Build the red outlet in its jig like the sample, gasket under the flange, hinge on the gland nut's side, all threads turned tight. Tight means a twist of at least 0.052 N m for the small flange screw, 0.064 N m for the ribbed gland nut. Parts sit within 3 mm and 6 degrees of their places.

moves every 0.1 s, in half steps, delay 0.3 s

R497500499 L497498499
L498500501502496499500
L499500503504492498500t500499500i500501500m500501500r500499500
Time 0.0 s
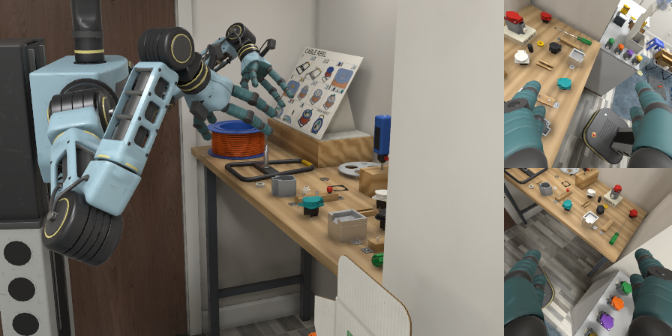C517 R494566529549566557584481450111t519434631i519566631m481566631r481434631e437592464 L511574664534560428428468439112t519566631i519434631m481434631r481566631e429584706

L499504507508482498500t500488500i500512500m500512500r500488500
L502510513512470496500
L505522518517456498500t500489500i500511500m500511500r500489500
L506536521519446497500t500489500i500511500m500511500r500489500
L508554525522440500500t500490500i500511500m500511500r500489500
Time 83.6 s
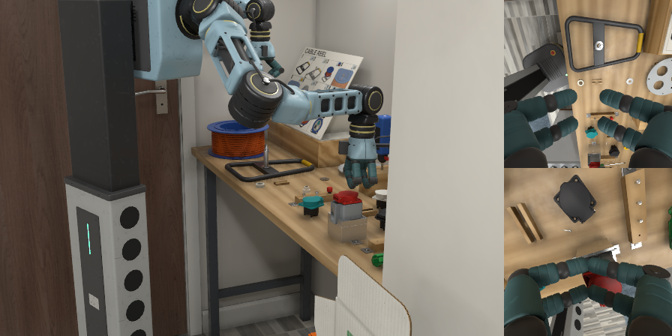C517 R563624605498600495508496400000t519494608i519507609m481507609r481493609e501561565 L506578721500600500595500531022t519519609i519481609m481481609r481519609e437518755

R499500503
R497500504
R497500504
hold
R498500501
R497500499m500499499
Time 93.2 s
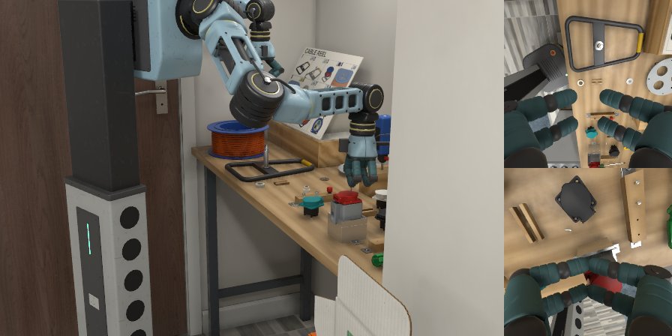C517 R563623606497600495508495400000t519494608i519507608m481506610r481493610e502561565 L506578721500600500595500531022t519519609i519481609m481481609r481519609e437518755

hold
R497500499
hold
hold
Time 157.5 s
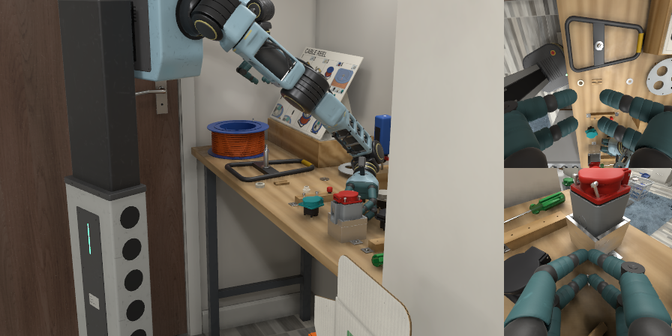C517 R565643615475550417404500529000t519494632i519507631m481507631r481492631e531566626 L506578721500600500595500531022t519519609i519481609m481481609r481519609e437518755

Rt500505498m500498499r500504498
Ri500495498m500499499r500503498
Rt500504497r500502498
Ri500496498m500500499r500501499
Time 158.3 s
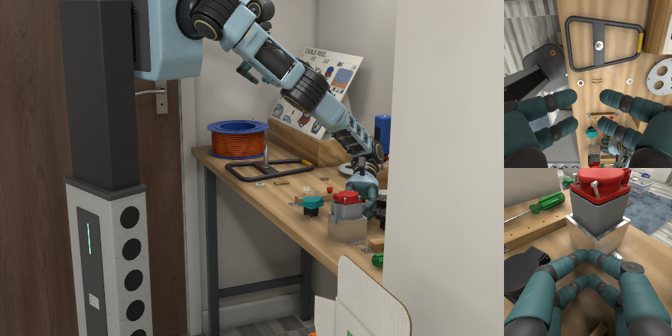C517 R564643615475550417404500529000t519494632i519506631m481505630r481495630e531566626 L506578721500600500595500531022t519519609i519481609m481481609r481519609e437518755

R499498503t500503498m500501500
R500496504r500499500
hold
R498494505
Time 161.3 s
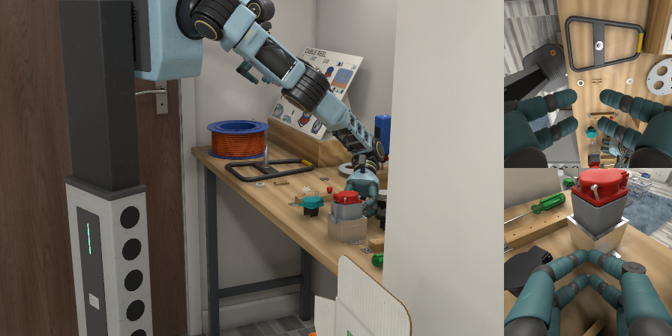C517 R565642616475550417404500529000t519494631i519507630m481507629r481494630e532565626 L506578721500600500595500531022t519519609i519481609m481481609r481519609e437518755

R495502498
R495502498
R496500500500498500500
R497500504502494499500
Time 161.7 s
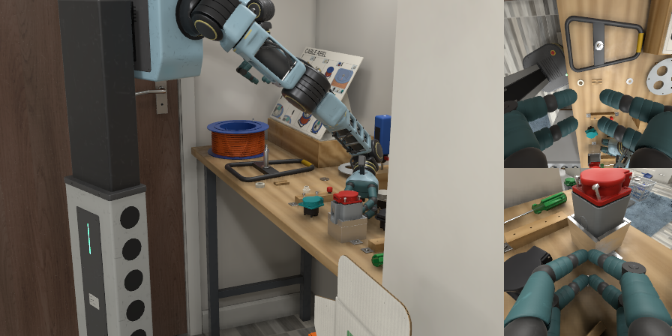C517 R565643615476550417404500527000t519494631i519507630m481507629r481494630e532565625 L506578721500600500595500531022t519519609i519481609m481481609r481519609e437518755

R497498508502488499500m500497499
R498498510504484498500
R496498511504482498500
R498498510504482498500
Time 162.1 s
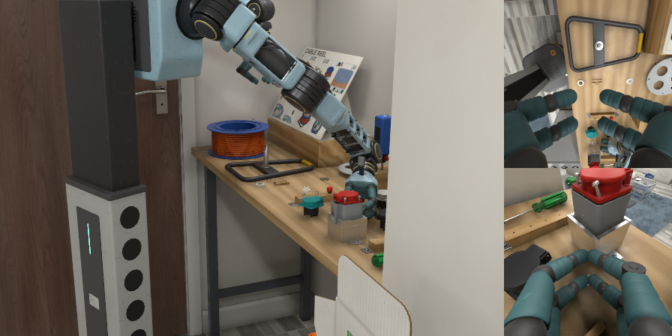C517 R565643616478550417403500526000t519494631i519507630m481507629r481494630e531566625 L506578721500600500595500531022t519519609i519481609m481481609r481519609e437518755

R497498513504480500500m500496499
R497498513504480500500
R498498514504480500500
R497498513504480500500
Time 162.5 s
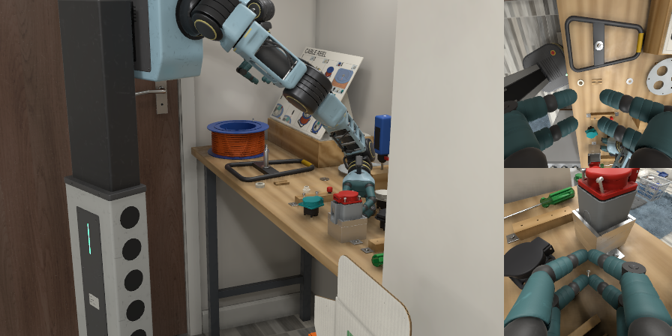C517 R565643617486552416401500517000t519494631i519507630m481507630r481494630e532565621 L506578721500600500595500531022t519519609i519481609m481481609r481519609e437518755

R497498513504482500500m500497499r500504499
R497498513504482500500
R496498511504486500500
R496498506504490498500
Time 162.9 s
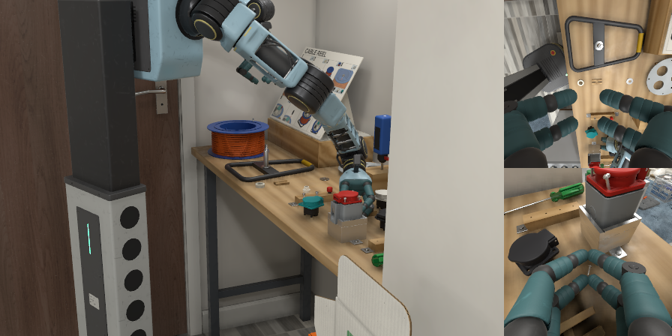C517 R565643619495554416400500506000t519494631i519507630m481507630r481493630e533564618 L506578721500600500595500531022t519519609i519481609m481481609r481519609e437518755

Rr500503499
R496498502
hold
hold
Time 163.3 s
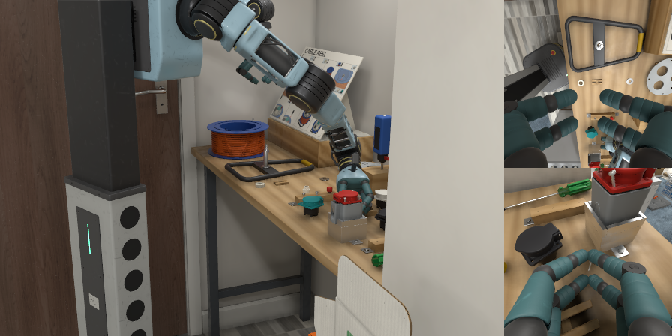C517 R565643621501556417400500498000t519494631i519507630m481507630r481494630e534564616 L506578721500600500595500531022t519519609i519481609m481481609r481519609e437518755

R498494501
R497490499
R497480499498500501500
R496468497496502500500
R496456496489504501500
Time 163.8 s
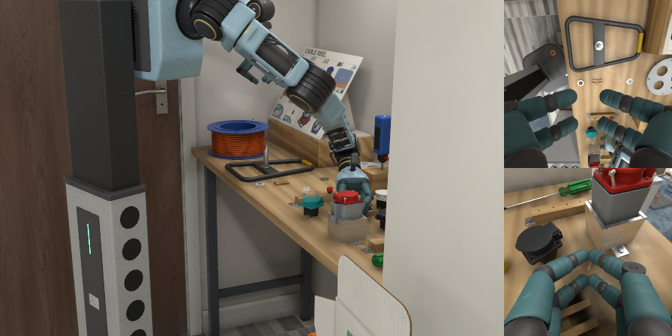C517 R565643621502556417400500498000t519494631i519507630m481507630r481494630e534564616 L506578721500600500595500531022t519519609i519481609m481481609r481519609e437518755

R495446494482506500500e513482507
R494442492476508501500e512482519
R494444492473510500500e511482526
R494454492476510501500e510484529
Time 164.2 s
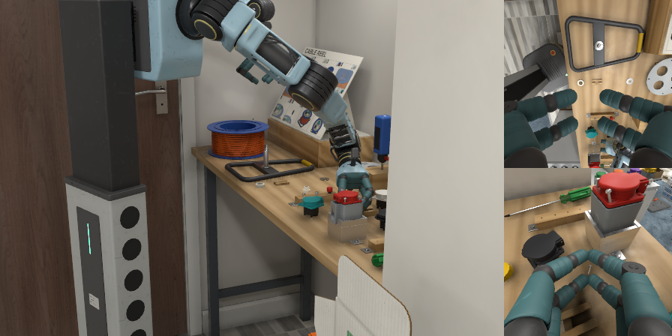C517 R565639621501554416400500499000t519494631i519507630m481507630r481494630e535562614 L506578721500600500595500531022t519519609i519481609m481481609r481519609e437518755

R496466493482508500500e511484526
R497478495488504499500e508488521
R496488497493502499500
hold
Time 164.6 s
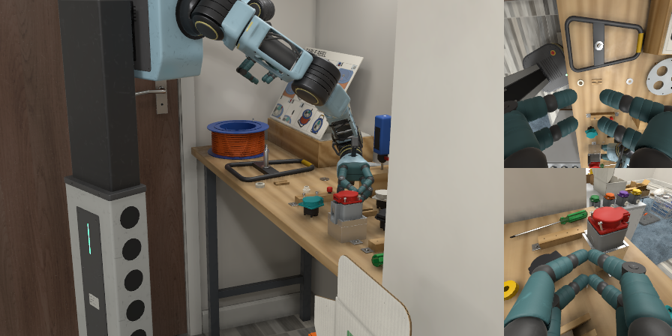C517 R564631619497542410400500503000t519494631i519507630m481507630r481494630e537559616 L506578721500600500595500531022t519519609i519481609m481481609r481519609e437518755

hold
hold
Rt500502499i500498499m500497499
Rt500493503i500507503m500506503r500494503
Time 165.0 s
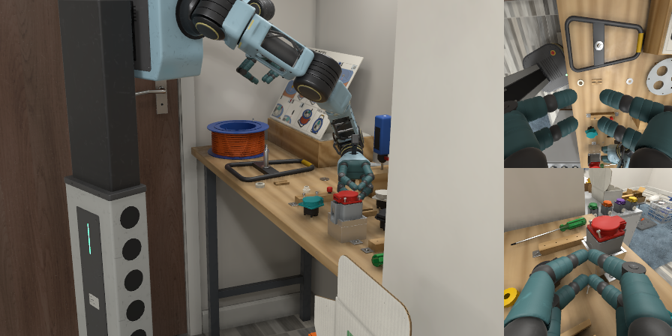C517 R564629619496539408400500505000t519494631i519507630m481507630r481494630e538558618 L506578721500600500595500531022t519519609i519481609m481481609r481519609e437518755

Rt500477505i500524505m500522505r500478505
Rt500457505i500546505m500545505r500455505
Rt500453501i500549501m500548502r500454502
Rt500466497i500540496m500539497r500458496
Rt500477494i500525494m500525494r500474494
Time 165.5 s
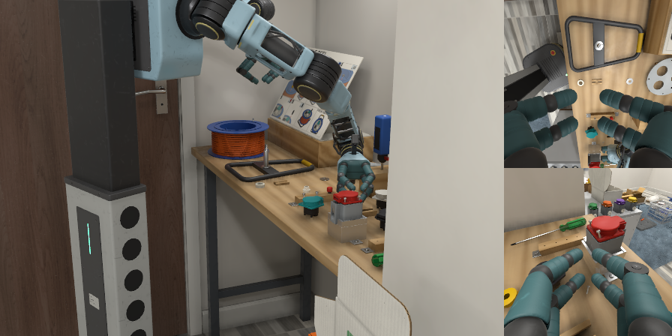C517 R564629619496539408400500505021t519480635i519518634m481517634r481483634e538558619 L506578721500600500595500531022t519519609i519481609m481481609r481519609e437518755

hold
hold
Rt500503499i500497499m500498499r500502499
Rr500504500
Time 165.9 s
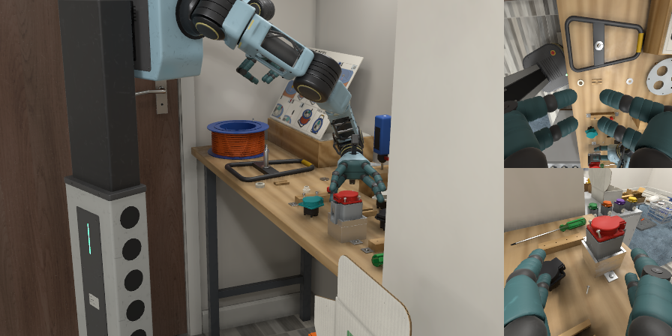C517 R564629619496539408400500505110t519437633i519563633m481562633r481438633e538558619 L506578721500600500595500531022t519519609i519481609m481481609r481519609e437518755

Rm500496500r500505500
R497500499t500505500i500496500m500496500r500505500
Rt500505500i500496500m500496500r500504500
Rt500505500i500496500m500496500r500504500
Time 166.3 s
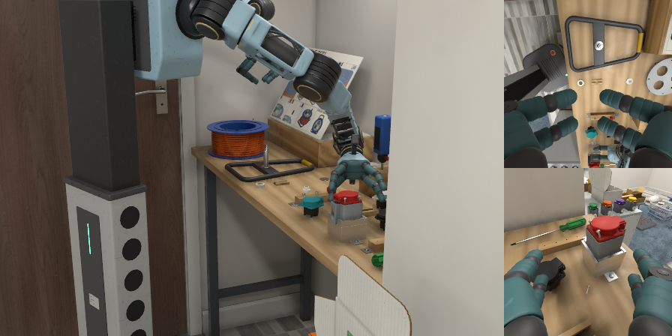C517 R564629619496539408400500505108t519438631i519562631m481562631r481438631e538558619 L506578721500600500595500531022t519519609i519481609m481481609r481519609e437518755

Rt500505500i500496500m500496500r500504500
Rt500505500i500496500m500496500r500504500
Rt500505500i500496500m500496500r500504500
Rt500505500i500496500m500496500r500504500
Rt500505500i500496500m500496500r500504500
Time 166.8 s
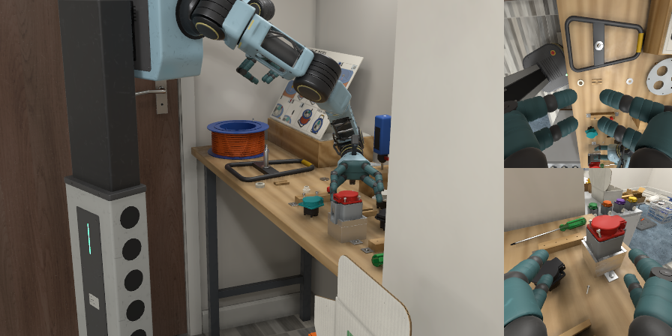C517 R564629619496539408400500505096t519445631i519557631m481557631r481444631e538558619 L506578721500600500595500531022t519519609i519481609m481481609r481519609e437518755

Rt500505500i500496500m500496500r500504500
Rt500505500i500496500m500496500r500504500
Rt500505500i500496500m500496500r500504500
Rt500505497i500496500m500496500r500504500
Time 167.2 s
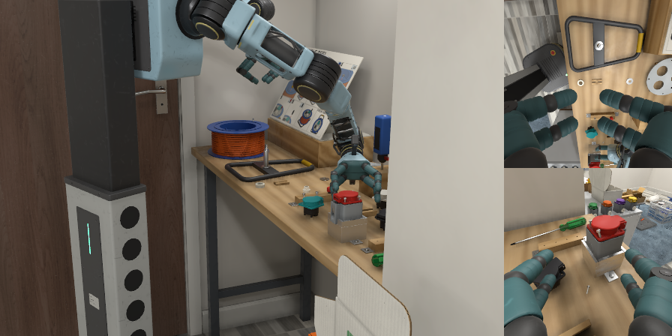C517 R564629619496539408400500505086t519451631i519553631m481552631r481448631e538558619 L506578721500600500595500531022t519519609i519481609m481481609r481519609e437518755

Rt500505494i500496500m500496500r500504500
Rt500505491i500496500m500496500r500504500
Rt500505491i500496500m500496499r500504498
Rt500505492i500496498m500496497r500504496
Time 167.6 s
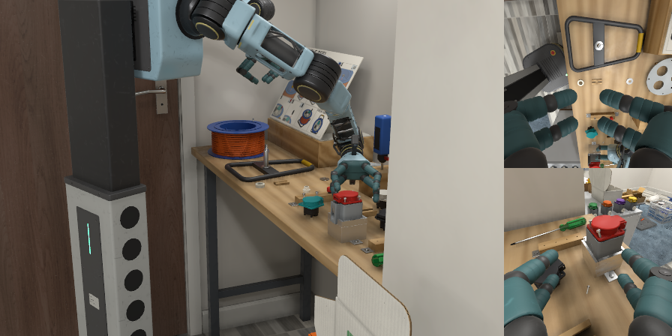C517 R564629619496539408400500505075t519457630i519549631m481548631r481452631e538558619 L506578721500600500595500531022t519519609i519481609m481481609r481519609e437518755

Rt500506493i500496495m500496493r500505492
Rt500507494i500495492m500495491r500505491
Rt500507494i500495491m500495491r500505491
Rt500506495i500495491m500495492r500505492
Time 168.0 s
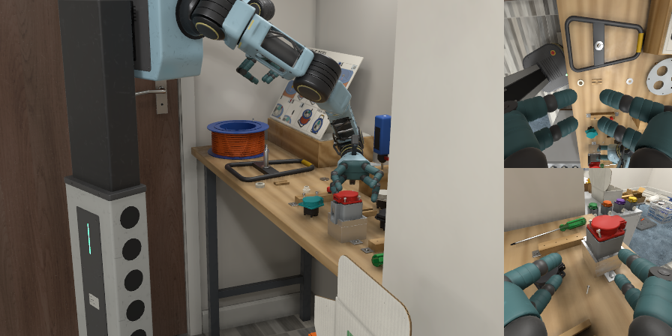C517 R564629619496539408400500505064t519464619i519544631m481543630r481457629e538558619 L506578721500600500595500531022t519519609i519481609m481481609r481519609e437518755

Ri500494492m500494493r500506493
Rt500503497i500494493m500493494r500507494
Rt500503498i500493494m500493494r500507495
Rt500503498i500493495m500494495r500506495
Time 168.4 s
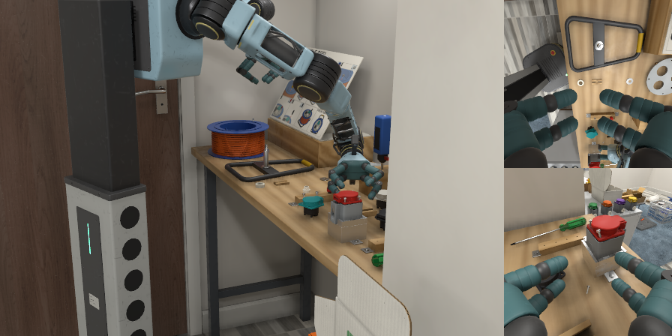C517 R564629619496539408400500505049t519472612i519538621m481537620r481464619e538558619 L506578721500600500595500531022t519519609i519481609m481481609r481519609e437518755

Rt500504499i500494496m500495496
Rt500504499i500496496m500497497r500503497
Rt500505500i500497497m500497497r500503497
Rt500505500
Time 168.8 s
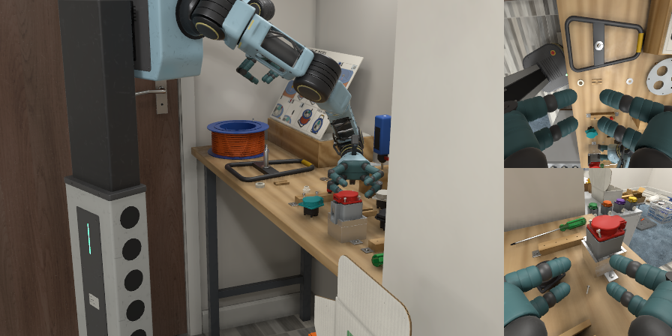C517 R564629619496539408400500505038t519476610i519530614m481529613r481471613e538558619 L506578721500600500595500531022t519519609i519481609m481481609r481519609e437518755

Rt500505500i500497498m500497498r500503498
Rt500505500i500497498m500497498r500504499
Rt500505500m500496499r500504500
Rt500505500i500497499m500496499r500505500
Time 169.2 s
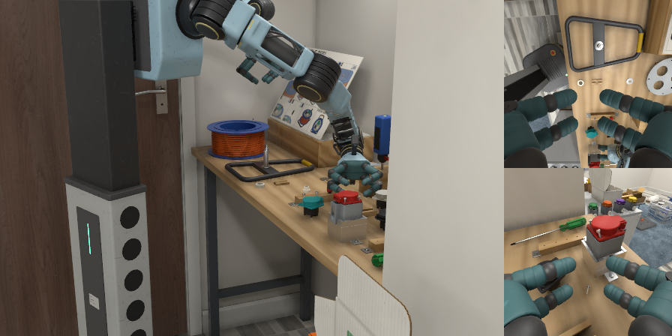C517 R564629619496539408400500505029t519481609i519526611m481526610r481475610e538558619 L506578721500600500595500531022t519519609i519481609m481481609r481519609e437518755

Rt500505500i500495500m500495500r500505500
Ri500495500m500495500r500505500
Ri500495500m500495500r500505500
Ri500495500m500495500r500505500
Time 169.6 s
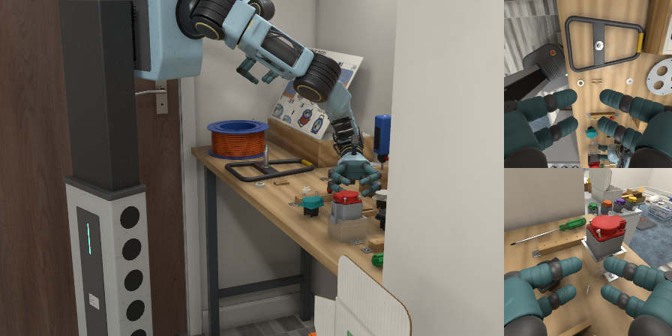C517 R564629619496539408400500505019t519487609i519523609m481522609r481479609e538558619 L506578721500600500595500531022t519519609i519481609m481481609r481519609e437518755

Ri500495500m500495500r500505500
Ri500495500m500495500r500505500
Ri500495500m500495500r500504500
Ri500495500m500496500r500503500
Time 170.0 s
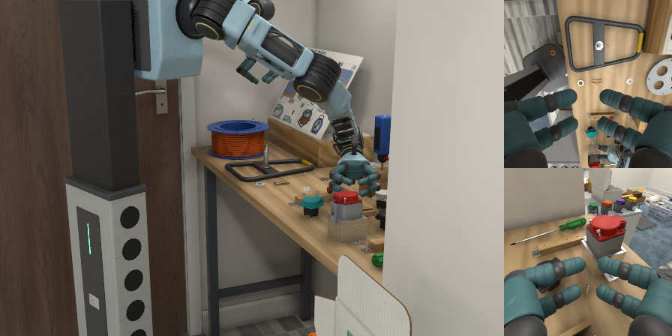C517 R564629619496539408400500505011t519490609i519517609m481516609r481485609e538558619 L506578721500600500595500531022t519519609i519481609m481481609r481519609e437518755

Rt500502499i500498499m500498499r500502499
Rt500501500i500498500m500499500r500501500
R497500499t500499500m500499500e505494509
R497502499t500499500e504494512
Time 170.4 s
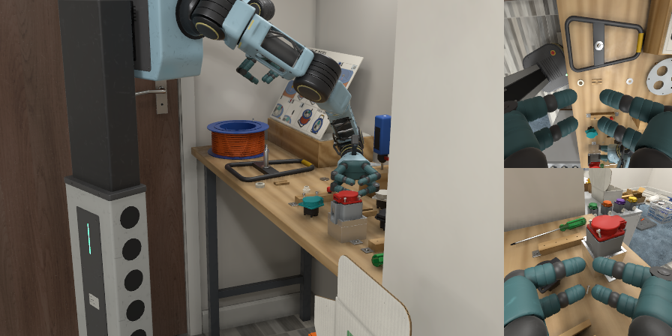C517 R564629619496539408400500505006t519490609i519512609m481512609r481489609e538558619 L506578721500600500595500531022t519519609i519481609m481481609r481519609e437518755

R497504499
R497504499
R497506499
R496506497
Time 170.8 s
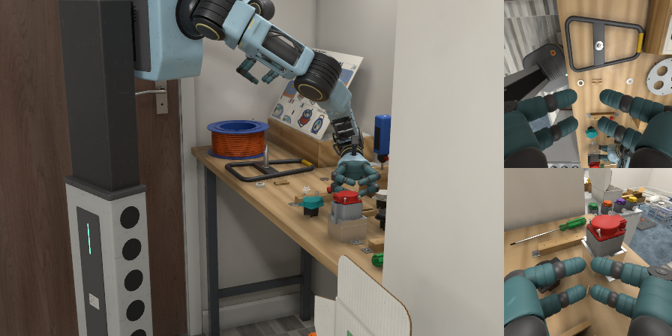C517 R564629619496539408400500505004t519490609i519511609m481510609r481490609e538557619 L506578721500600500595500531022t519519609i519481609m481481609r481519609e437518755

R496506497
R496506497
R497506499
R497508499
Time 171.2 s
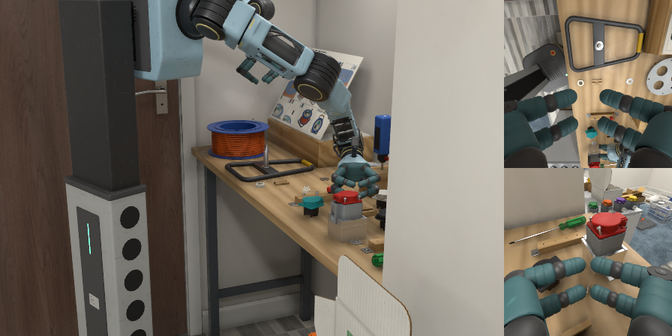C517 R564630619496539408400500505004t519490609i519510609m481510609r481490609e538557620 L506578721500600500595500531022t519519609i519481609m481481609r481519609e437518755

R497508499
R497508499
R497506499
R496506497
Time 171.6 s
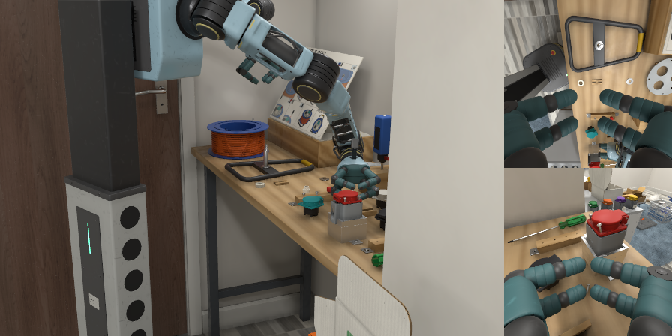C517 R564632618496539408400500505004t519490609i519510609m481510609r481490609e537558621 L506578721500600500595500531022t519519609i519481609m481481609r481519609e437518755

R496506497
R496506497
R497506499
R497506499
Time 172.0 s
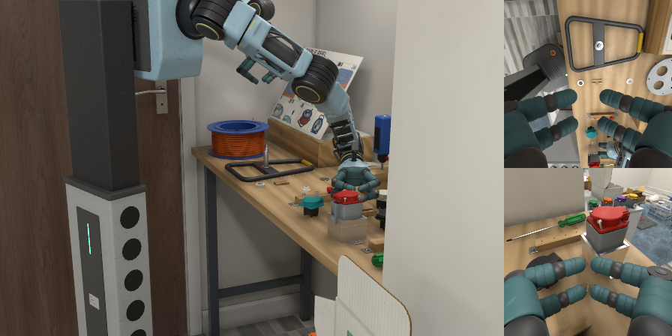C517 R564633618496539408400500505004t519490609i519510609m481510609r481490609e537559622 L506578721500600500595500531022t519519609i519481609m481481609r481519609e437518755

R496508497
R497510495
R496512493
R496512493
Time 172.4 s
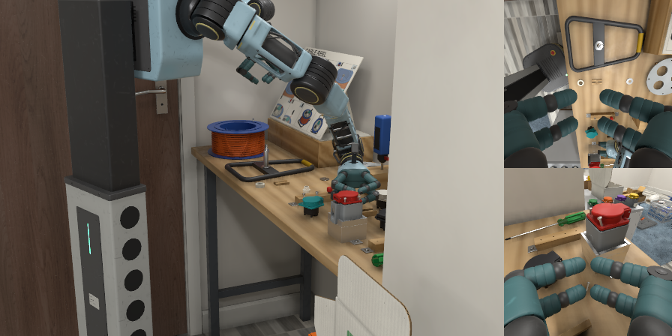C517 R564635618496539408400500505004t519490609i519510609m481510609r481490609e536560622 L506578721500600500595500531022t519519609i519481609m481481609r481519609e437518755

R496514493
R496514493
R497514490
R497514490
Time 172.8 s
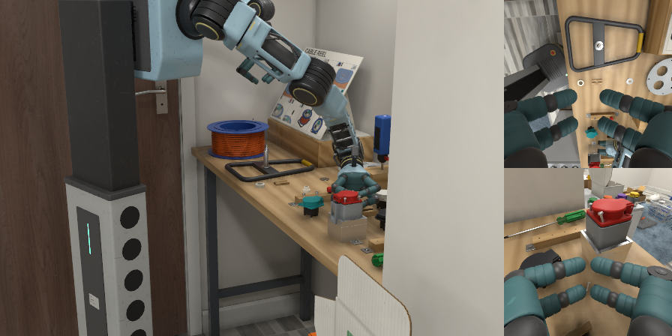C517 R564636617496539408400500505004t519490609i519510609m481510609r481490609e535561623 L506578721500600500595500531022t519519609i519481609m481481609r481519609e437518755

R497514490
R495514491
R495514489
R496512488
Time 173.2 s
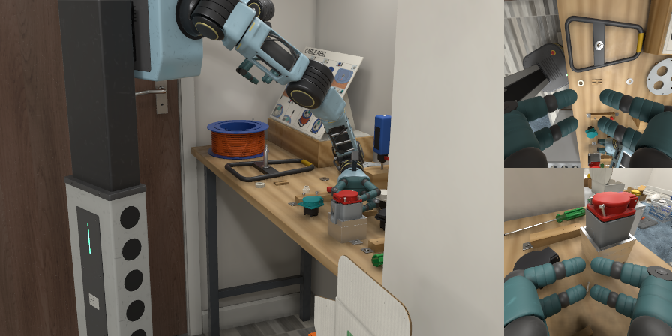C517 R564639616496539408400500505004t519490609i519510609m481510609r481490609e534562624 L506578721500600500595500531022t519519609i519481609m481481609r481519609e437518755

R496510488
R497508490
hold
R496502497
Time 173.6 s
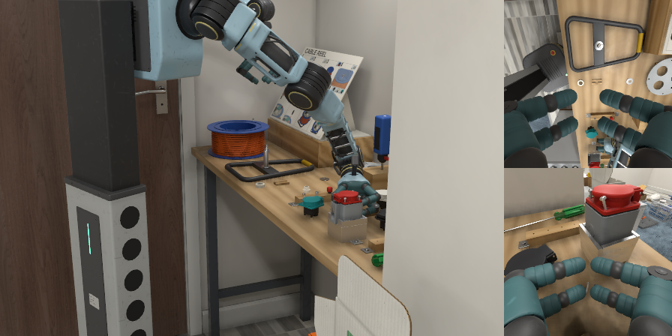C517 R564642614496539408400500505004t519490609i519510609m481510609r481490609e533564625 L506578721500600500595500531022t519519609i519481609m481481609r481519609e437518755

hold
hold
R497498499
hold
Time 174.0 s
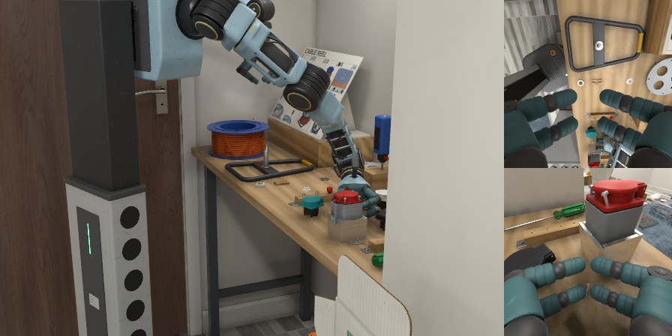C517 R564643613496539408400500505004t519490609i519510609m481510609r481490609e532564625 L506578721500600500595500531022t519519609i519481609m481481609r481519609e437518755

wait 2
R496498497
R496500496
R496502493
R495504491
R497504490
R497506490
R495506491
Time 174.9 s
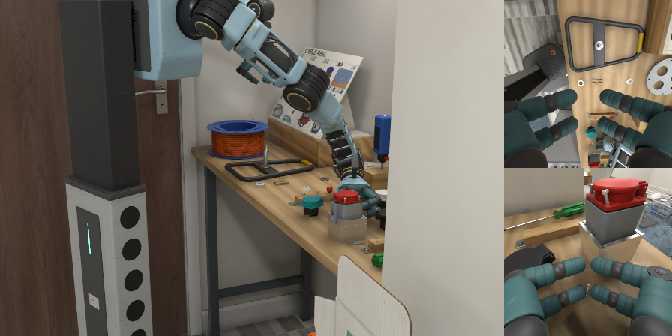C517 R564643613496539408400500505004t519490609i519510609m481510609r481490609e532565625 L506578721500600500595500531022t519519609i519481609m481481609r481519609e437518755

R496504493
R496502496
R496502497
hold
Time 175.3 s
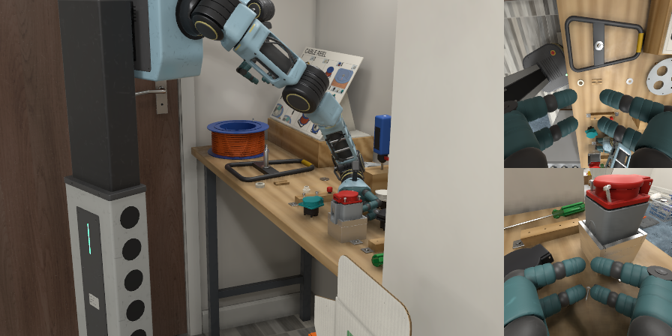C517 R564645611496539408400500505004t519490609i519510609m481510609r481490609e531565625 L506578721500600500595500531022t519519609i519481609m481481609r481519609e437518755

hold
hold
hold
Rt500505500i500495500m500495500r500505500
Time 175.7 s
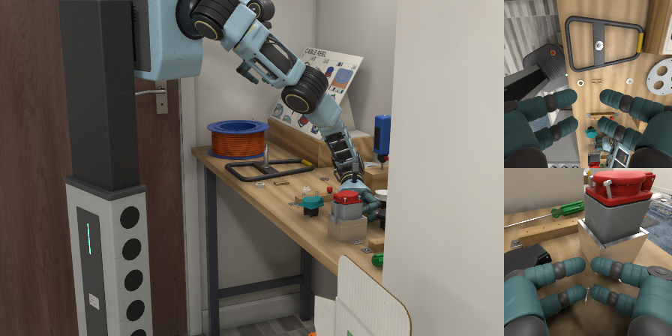C517 R564645611496539408400500505004t519490609i519510609m481510609r481490609e531566625 L506578721500600500595500531022t519519609i519481609m481481609r481519609e437518755

hold
Rt500505500i500495500r500505500
Rt500500499i500499499m500499499r500501499
Rt500500499i500498498m500499498r500502498
hold
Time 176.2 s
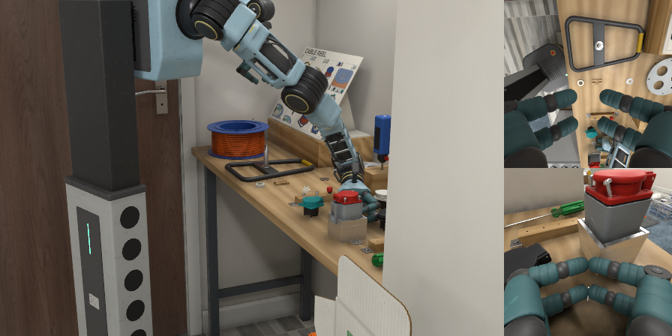C517 R564645611496539408400500505000t519494609i519507609m481507609r481493609e531566625 L506578721500600500595500531022t519519609i519481609m481481609r481519609e437518755

Rt500502499i500497498m500497498r500503498
Rm500497499
hold
hold
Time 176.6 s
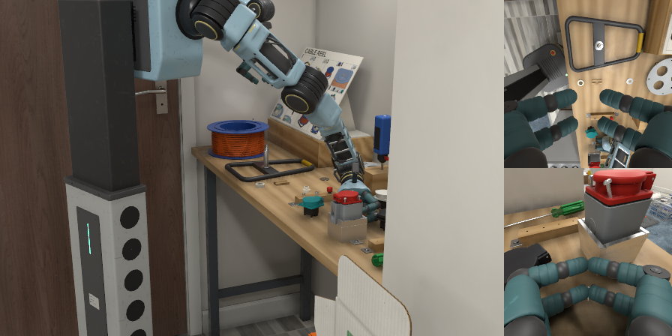C517 R564645611496539408400500505000t519493609i519507609m481507608r481494609e531566625 L506578721500600500595500531022t519519609i519481609m481481609r481519609e437518755

R498496501
R498494501503500501500
R496490502
R496486504
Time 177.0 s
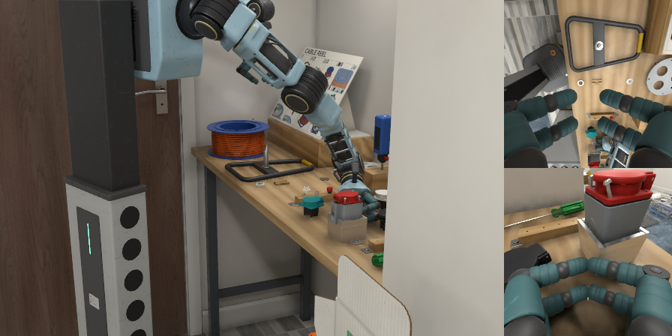C517 R564645611496539408400500505000t519494609i519507609m481507609r481493609e531566625 L506578721500600500595500531022t519519609i519481609m481481609r481519609e437518755

R495486507504500500500
R496484509506502499500
R495488507
hold
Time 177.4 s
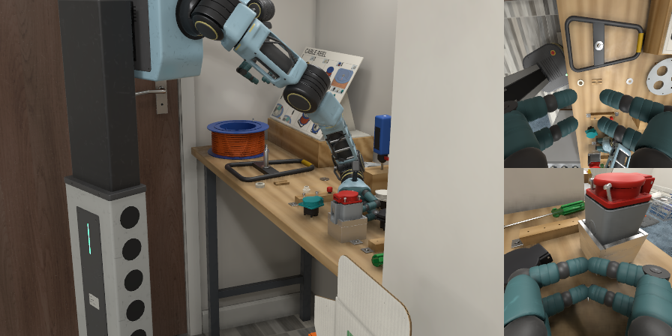C517 R564644611496540408400500504000t519494609i519507609m481506609r481493609e532565624 L506578721500600500595500531022t519519609i519481609m481481609r481519609e437518755

hold
Ri500498498
Rt500501499
Ri500498499
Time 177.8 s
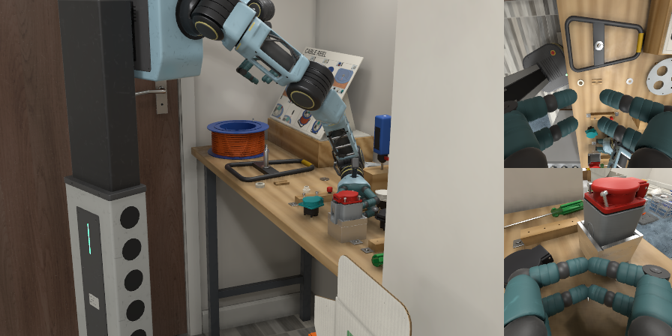C517 R564643612495542410400500505000t519494609i519507609m481506609r481493609e534563622 L506578721500600500595500531022t519519609i519481609m481481609r481519609e437518755

hold
Ri500499499
R496498502502500499500
R495496503506498499500
R494492505513498500500
R491486509522500500500
R488482515532500497500
R483482515538504496500
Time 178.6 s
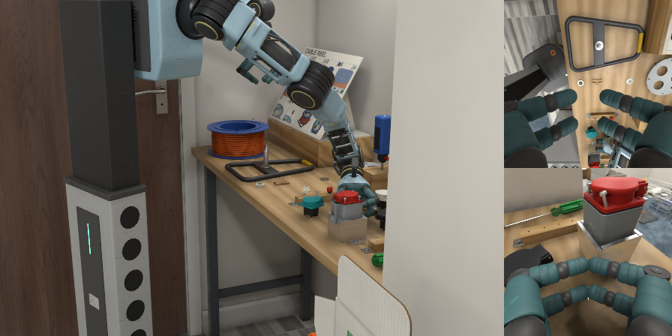C517 R564643613496544410400500505000t519494608i519507609m481506609r481493609e534563621 L506578721500600500595500531022t519519609i519481609m481481609r481519609e437518755

R478484514541506497500i500498499
R472486512543508496500
R469488509543510496500
R465490506541514497500
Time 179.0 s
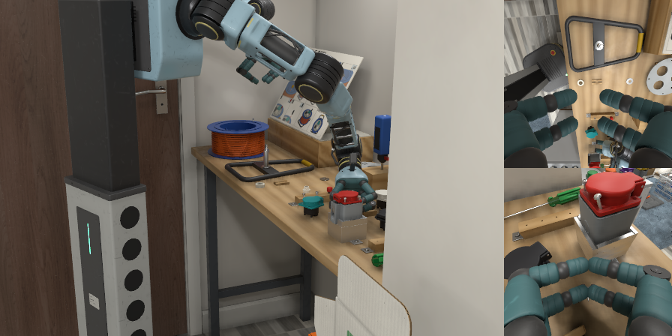C517 R562641615496558418400500505000t519494608i519507609m481506609r481493609e538557612 L506578721500600500595500531022t519519609i519481609m481481609r481519609e437518755

R462492504540516495500
R453494501538522494500
R447496498533526494500
R442498496530532494500
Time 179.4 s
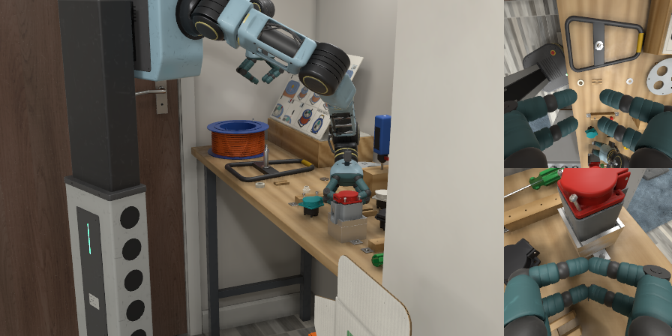C517 R558640617494574434401501510000t519494608i519507609m481506609r481493609e540550600 L506578721500600500595500531022t519519609i519481609m481481609r481519609e437518755

R437500496527534495500
R436504497521536496500
R433506496513536498500
R434510498504538500500
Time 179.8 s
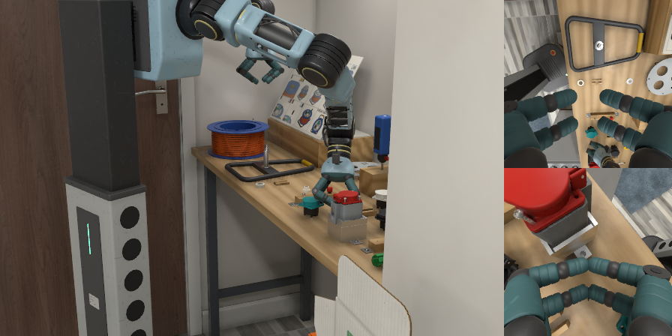C517 R550640617489585449403501523000t519494608i519507609m481506609r481493609e538545589 L506578721500600500595500531022t519519609i519481609m481481609r481519609e437518755

R434512498501538502500
R439514499497536504500
R444514499494532505500
R450516503490528507500
